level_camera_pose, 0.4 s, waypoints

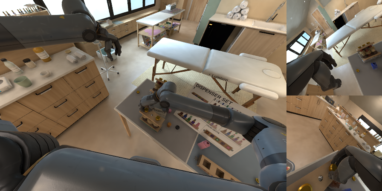R 21 551 304, 1 100 -1, -98 1 19, 21, tips 17 28 123, 25 65 124, 6 65 124, -13 40 59. L -157 282 491, 0 100 0, -41 0 -91, 41, tips 17 -18 123, 26 -75 124, 6 -75 124, -13 -40 67. Base. Camera 1575, 0 79 61, 100 0 0
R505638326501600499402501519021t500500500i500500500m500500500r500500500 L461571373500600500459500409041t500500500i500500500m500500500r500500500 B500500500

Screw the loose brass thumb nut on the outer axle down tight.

R505638326500600500448500586006t501513497i500495499m500493497r500501498 Lm500499499r500500499
